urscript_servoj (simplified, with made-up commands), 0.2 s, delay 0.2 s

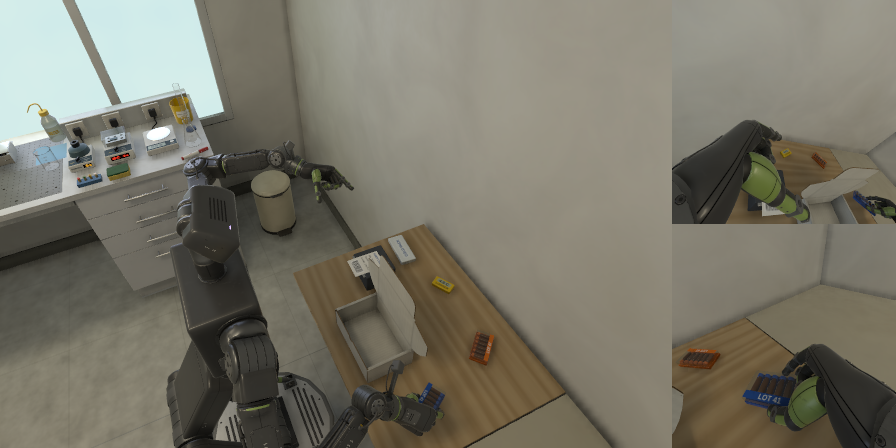R joints -22 56 13 130 22 -66 105, 426 -385 948, 52 35 -78, 51 -86 -4, 31, tips 15 16 125, 15 79 125, 6 45 62, -10 43 56, -22 42 51. L joints 19 86 -7 120 116 -35 51, 442 232 1199, 8 -90 -42, -100 -9 1, 71, tips 15 12 123, 15 -104 124, 6 -44 74, -10 -40 66, -22 -39 59. Torso joints 461. Base. Camera 78 -734 2106, 24 66 -71, 92 -40 -5
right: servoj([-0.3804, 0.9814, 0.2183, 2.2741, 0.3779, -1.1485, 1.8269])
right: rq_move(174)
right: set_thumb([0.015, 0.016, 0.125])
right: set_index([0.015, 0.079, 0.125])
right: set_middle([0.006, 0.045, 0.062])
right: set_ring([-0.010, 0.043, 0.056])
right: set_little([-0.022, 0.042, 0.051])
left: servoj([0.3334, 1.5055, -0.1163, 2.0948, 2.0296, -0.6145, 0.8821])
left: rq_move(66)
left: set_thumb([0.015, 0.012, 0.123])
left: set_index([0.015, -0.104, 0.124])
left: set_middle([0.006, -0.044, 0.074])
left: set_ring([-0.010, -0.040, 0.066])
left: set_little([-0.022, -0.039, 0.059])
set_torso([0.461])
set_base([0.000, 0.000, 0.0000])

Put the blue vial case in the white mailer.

right: servoj([-0.5576, 1.1003, 0.3872, 2.3248, 0.6478, -0.9734, 1.6145])
right: rq_move(214)
right: set_thumb([0.018, 0.046, 0.117])
right: set_index([0.019, 0.051, 0.119])
right: set_ring([-0.010, 0.044, 0.056])
right: set_little([-0.021, 0.042, 0.051])
left: servoj([0.3320, 1.5065, -0.1161, 2.0949, 2.0301, -0.6132, 0.8813])
left: set_index([0.015, -0.106, 0.124])
left: set_little([-0.021, -0.039, 0.059])
set_base([0.000, 0.000, -0.0001])
